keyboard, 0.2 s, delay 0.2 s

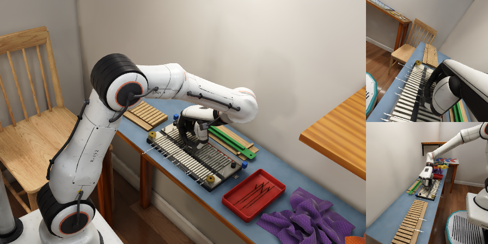R 91 909 1017, -13 99 -1, -59 -7 80, 0, tips 24 57 154, 27 75 156, 9 64 89, -15 61 80, -31 59 72. Base. Camera 936, 5 62 78, 100 -8 0

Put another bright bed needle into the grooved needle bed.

> f2 i1 l1
